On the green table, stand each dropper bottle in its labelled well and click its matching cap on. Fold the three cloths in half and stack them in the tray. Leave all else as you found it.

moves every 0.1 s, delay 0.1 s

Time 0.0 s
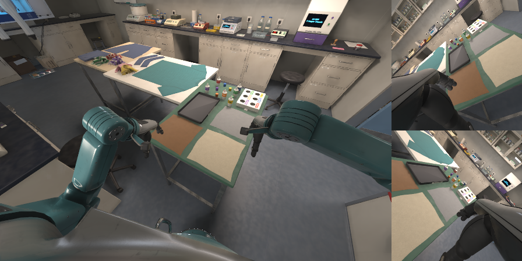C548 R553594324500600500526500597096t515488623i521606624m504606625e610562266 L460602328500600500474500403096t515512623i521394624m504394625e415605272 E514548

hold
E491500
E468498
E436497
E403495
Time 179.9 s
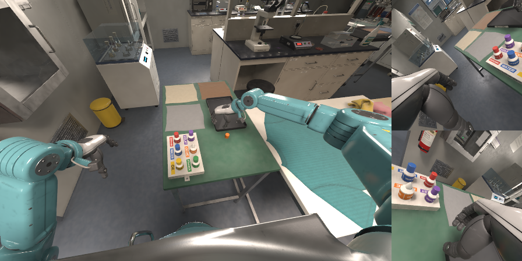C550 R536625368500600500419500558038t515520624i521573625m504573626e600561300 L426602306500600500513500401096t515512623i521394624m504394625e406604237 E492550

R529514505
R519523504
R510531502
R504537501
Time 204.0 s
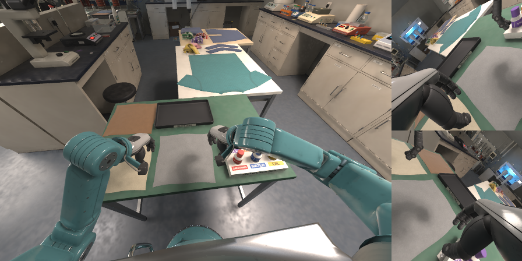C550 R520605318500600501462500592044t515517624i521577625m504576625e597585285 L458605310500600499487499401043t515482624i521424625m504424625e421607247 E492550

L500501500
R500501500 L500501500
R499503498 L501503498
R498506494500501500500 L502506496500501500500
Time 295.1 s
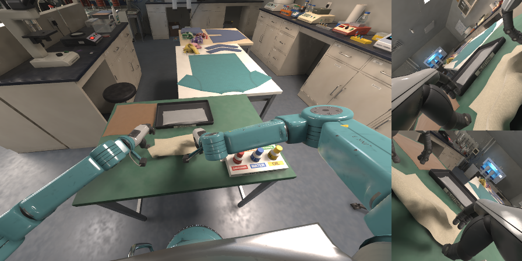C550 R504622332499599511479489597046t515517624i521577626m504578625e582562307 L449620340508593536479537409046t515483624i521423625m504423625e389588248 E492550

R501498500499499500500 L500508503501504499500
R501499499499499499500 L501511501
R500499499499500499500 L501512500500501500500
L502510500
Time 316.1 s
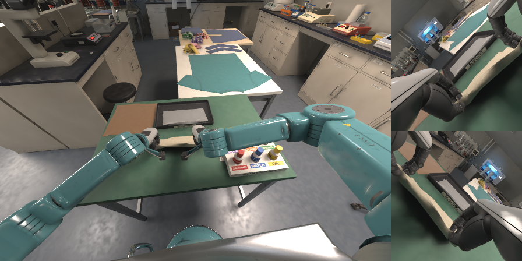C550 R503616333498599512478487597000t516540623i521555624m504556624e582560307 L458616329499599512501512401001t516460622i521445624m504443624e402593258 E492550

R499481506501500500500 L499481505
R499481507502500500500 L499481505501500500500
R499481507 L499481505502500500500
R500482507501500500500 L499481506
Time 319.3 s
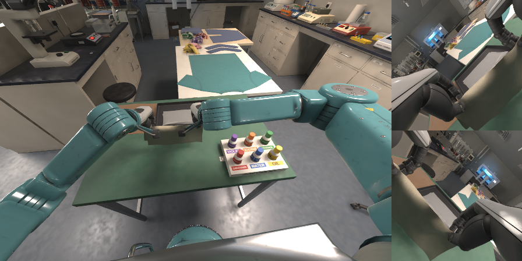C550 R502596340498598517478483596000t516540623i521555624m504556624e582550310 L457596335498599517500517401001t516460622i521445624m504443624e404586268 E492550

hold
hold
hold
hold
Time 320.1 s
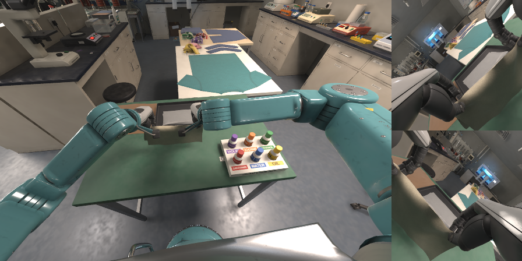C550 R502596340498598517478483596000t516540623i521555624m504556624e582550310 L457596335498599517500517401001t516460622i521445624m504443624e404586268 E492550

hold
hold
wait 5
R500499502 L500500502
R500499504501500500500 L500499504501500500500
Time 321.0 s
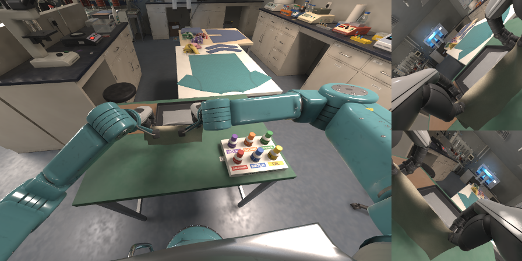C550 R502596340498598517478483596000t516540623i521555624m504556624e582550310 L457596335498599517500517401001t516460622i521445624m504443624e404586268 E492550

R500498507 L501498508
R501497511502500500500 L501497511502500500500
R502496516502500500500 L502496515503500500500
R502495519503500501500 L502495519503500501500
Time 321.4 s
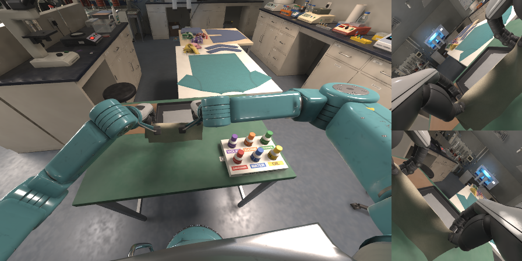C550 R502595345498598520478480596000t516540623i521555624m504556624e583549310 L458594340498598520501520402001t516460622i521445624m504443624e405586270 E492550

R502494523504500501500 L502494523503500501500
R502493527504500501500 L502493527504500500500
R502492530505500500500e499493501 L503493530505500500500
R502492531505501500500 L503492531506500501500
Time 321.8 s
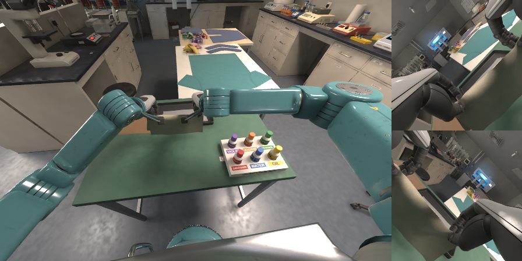C550 R503592356497597525479475594000t516540623i521555624m504556624e583548310 L459592351497597525501525403001t516460622i521445624m504443624e408583274 E492550

R502492531505500501500 L503492531505500501500
R503492532505500501500 L502492532505500500500
R503494532505500500500 L502494533506500500500
R502496532505500501500 L502497532506500501500
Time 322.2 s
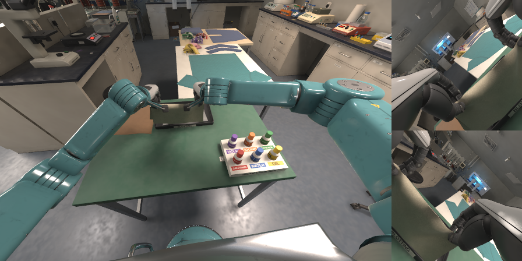C550 R504589370497595532479468593000t516540623i521555624m504556624e582547310 L460589365497595532500532405001t516460622i521445624m504443624e413580279 E492550

R501499533505500501500e494499502 L502498532505500501500e510491512
R502500533506500501500 L502500533505500500500e510491512
R501501533506500501500 L501501533505500500500
R501501533505500501500 L502501533505500501500
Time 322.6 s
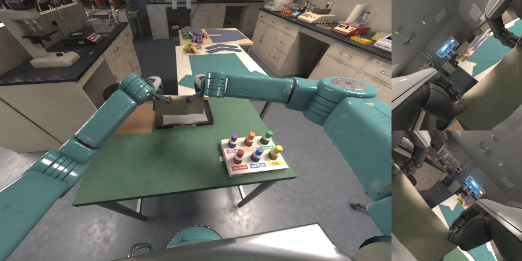C550 R505588383496592538480461590000t516540623i521555624m504556624e579547311 L461588379496592538500538408001t516460622i521445624m504443624e418576284 E492550

R502501533505500500500 L502501533506500501500
R502502533505500500500 L501501533506500501500
R501503532505500501500 L501503532505500500500
R501504532505500501500e482503502 L501503532505500500500
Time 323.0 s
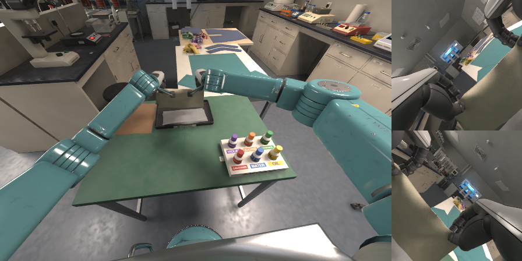C550 R506589398495589544480456587000t516540623i521555624m504556624e573549312 L461589393495589544500544410001t516460622i521445624m504442624e426572289 E492550

R500506530505500501500e480503502 L501506530505500500500
R499508527505500501500 L500509526505500500500
R499512521504500501500 L499512522504500501500
R499512517504500500500 L498512518503500501500
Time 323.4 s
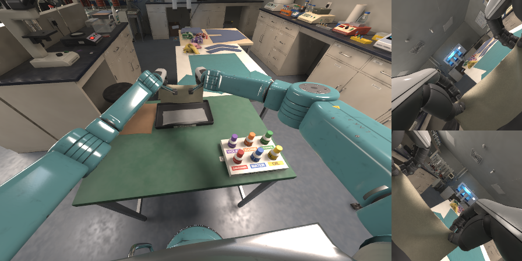C550 R506592409494587550480450584000t516540623i521555624m504556624e564552313 L461592404494587550500550413001t516460622i521445624m504442624e434567292 E492550

R499511513503500500500 L499511514503500500500
R498508511 L499509510
R499506507501500500500 L499506506502500500500e507491503
R499504504501500500500 L499504504e503492503
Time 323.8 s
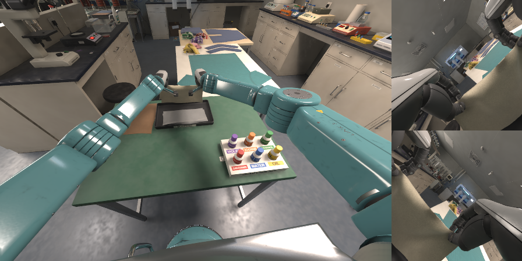C550 R505596414494585552480448583000t516540623i521555624m504556624e558554312 L461596409494585553499553415001t516460622i521445624m504442624e440563294 E492550

Le502495502
hold
hold
hold
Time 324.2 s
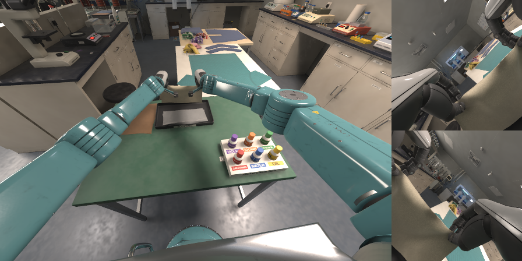C550 R505597414494585553480447583000t516540623i521555624m504556624e557555312 L461597410494585553499553415001t516460622i521445624m504442624e441562295 E492550

hold
R500501500 L500501500
R500503500 L500503500
R500506500 L501506499
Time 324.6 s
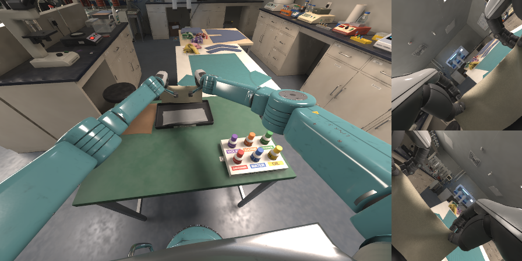C550 R505597414494585553480447583000t516540623i521555624m504556624e557555312 L461597410494585553499553415001t516460622i521445624m504442624e441562295 E492550

R500509500 L501509499
R500511498 L501512498499501500500e500500500
R501513497 L501513497e498501500
R501513495 L500513495e494505499
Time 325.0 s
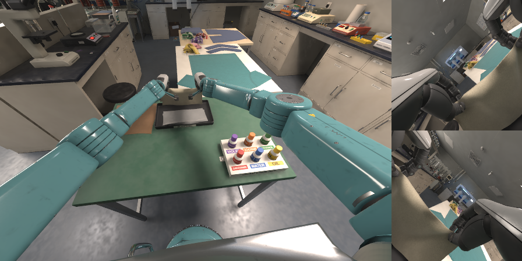C550 R505601414494585553480447583000t516540623i521555624m504556624e556557311 L461602409494585552499552415001t516460622i521445624m504442624e441563294 E492550

R501513493 L501513493499500500500
R501513491499500500500 L500513491
R501512490 L501512490499500500500
R501511489498500500500 L501511489498500500500
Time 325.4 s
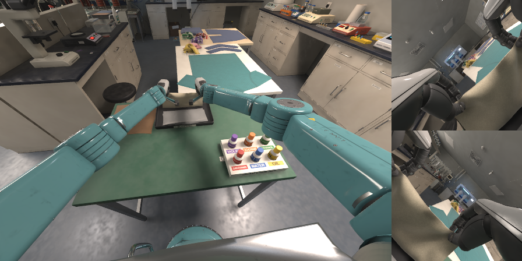C550 R505607410494585552480448583000t516540623i521555624m504556624e559561311 L461607405494586551499551414001t516460622i521445624m504442624e437567293 E492550

R502510489497500500500 L502509488497500500500
R502509488496500500500 L501509488497500499500
R501509488496500499500 L501509488497500499500
R501509488497500499500 L501510488496500500500
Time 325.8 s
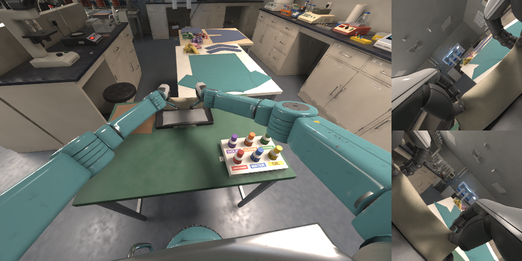C550 R506611405495588548480452586000t516540623i521555624m504556624e563562310 L462611400495588548499548412001t516460622i521445624m504442624e432571290 E492550

R501509487497500500500e509500500 L502509487496500500500
R502509487496500500500 L501509487496500500500
R502508488495500499500 L502509487496500499500
R502509488495500499500 L502508488496500499500
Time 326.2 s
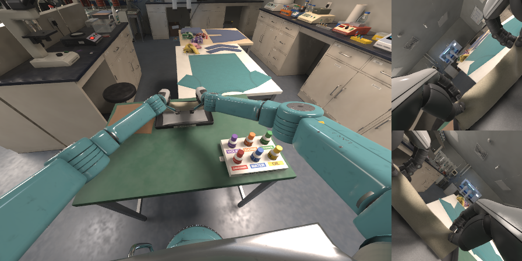C550 R507615400495590543480457588000t516540623i521555624m504556624e566562310 L462615394495590543499543410001t516460622i521445624m504442624e429574288 E492550

R502509487495500500500 L502508488495500499500
R501509487495500500500 L502508487495500499500
R501508487495500499500 L501507487495500500500e491501497
R501507487496500499500 L501508487495500500500
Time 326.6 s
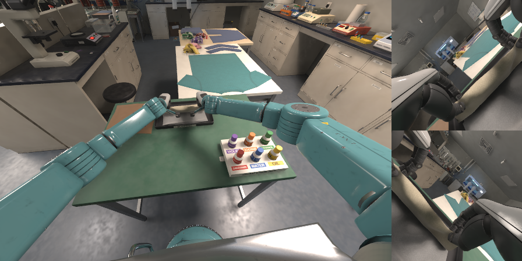C550 R507618394496593537480463591000t516540623i521555624m504556624e569563309 L463618389496593536500536407001t516460622i521445624m504442624e426576287 E492550

R502507487496500499500 L501507488495500500500
R502507487495500499500 L501507487495500499500
R502507488495500500500 L501507487496500499500
R501506489496500500500 L501506489496500499500
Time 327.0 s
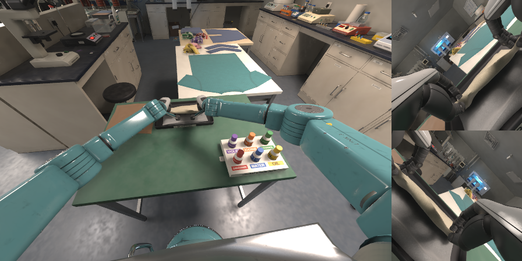C550 R508621388497595531479469593000t516540623i521555624m504556624e572563309 L464621383497595530500530405001t516460622i521445624m504442624e423577285 E492550

R501505491497500500500 L502504492497500500500
R500503494 L501503494498500500500
R501502497499500499500
L500501498
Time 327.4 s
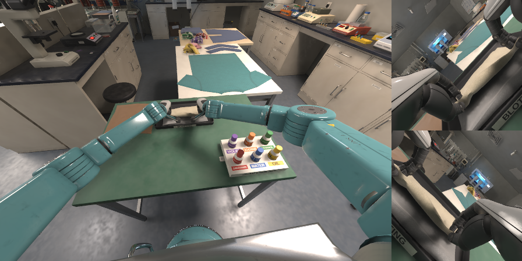C550 R508623386497596528479472594000t516540623i521555624m504556624e573564308 L464623380497596527500527404001t516460622i521445624m504442624e422578284 E492550

R500500500499500500500
L500500500
hold
hold
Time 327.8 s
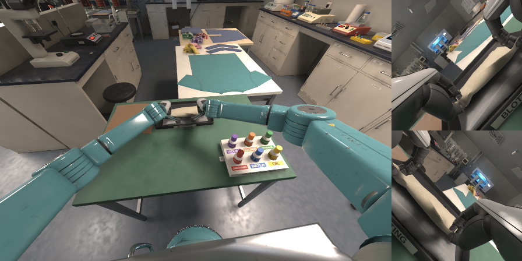C550 R508623385497596527479473594000t516540623i521555624m504556624e573563308 L464623380497596527500527404001t516460622i521445624m504442624e422578284 E492550

R501500499501500500500 L501500499
R502500498 L502501498
R503501496501500500500 L503501497501500500500
R504501495e506498499 L504501496
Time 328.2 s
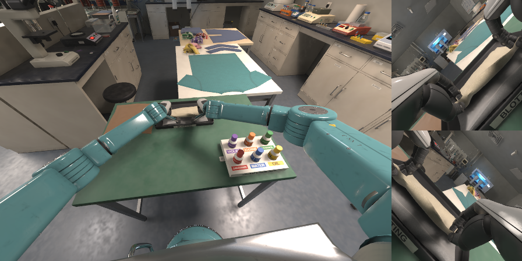C550 R509623385497596528479472594000t516540623i521555624m504556624e574564308 L465623379497596528500528404001t516460622i521445624m504442624e422579284 E492550

R503501495501500500500 L503501496
R502500497 L502501498501500500500
hold
L501500500
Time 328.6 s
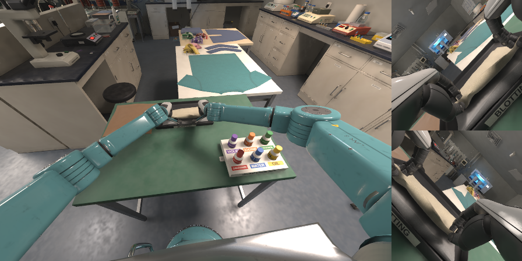C550 R510623383497596529479471593000t516540623i521555624m504556624e576564308 L466624379497596529500529404001t516460622i521445624m504442624e422580283 E492550

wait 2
Rt500504499i500498499m500501500 Lt500499500i500501500m501500500
Rt500495501i500506501m500507501 Lt500507501i500494501m500494500
Rt499485501i500514501m500513501 Lt500516502i500486501m500488501
Rt499481502i500517501m500514501 Lt500518502i500483501m500486501
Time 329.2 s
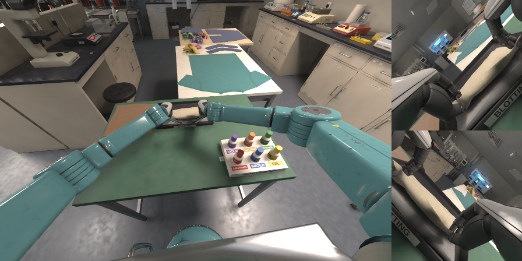C550 R510623383497596529479471593011t515536623i521560625m504563625e576564308 L466623379497596529500529404013t516466623i521440624m504437624e422580283 E492550

Li500488501
Ri500506500
hold
hold
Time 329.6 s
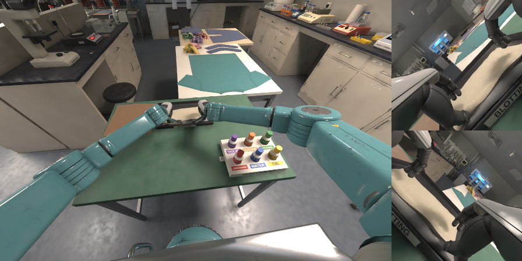C550 R510623383497596529479471593036t515521625i521572625m504572625e576564308 L466623379497596529500529404036t515479624i521428625m504427625e422580283 E492550

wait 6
R501499499t501496500i500504500m500505500 L500499499t500505500i500494500m500495500
R501498498t501493500i500507500m500507500 L500498498t500507500i500493500m500493500
R501495496 L500495496
R501493495 L501493494
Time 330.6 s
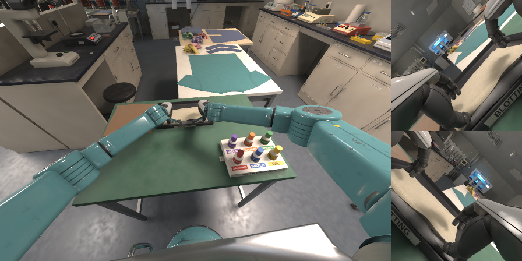C550 R510623383497596529479471593046t515517625i521577625m504577625e577563308 L466623378497596529500529404046t515484624i521422626m504422625e421580283 E492550

R501490493 L501490492
R502488492 L500489491499499500500
R502487492499499500500 L498488491
R502487492498499500500 L498487492499500500500
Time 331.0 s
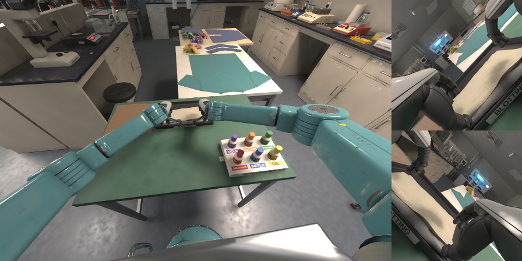C550 R511618380497596529479471593050t515514625i521579625m504579625e580561307 L466619375497596528501528404050t515486624i521421625m504420625e419580282 E492550

R503487492498500500500 L497486492498500500500
R502487492 L498486492
R502488494499500500500 L498488493e492494501
R501490495498500500500 L498491495499500500500
